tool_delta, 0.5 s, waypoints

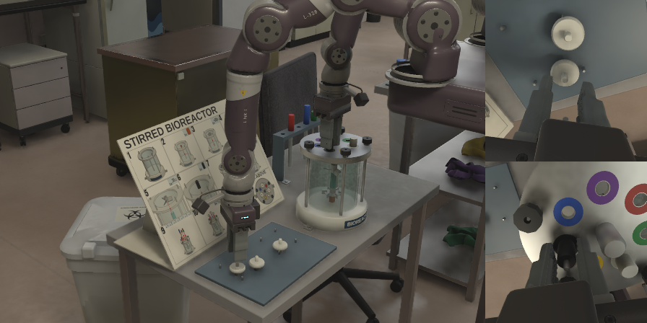R 218 557 1410, -1 100 0, 65 0 76, 24. L -10 711 1149, -1 100 0, 32 0 -95, 29. Base. Camera 782, 0 40 92, 100 0 0

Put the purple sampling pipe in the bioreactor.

R501502470 L500500500500500500500 B500500500
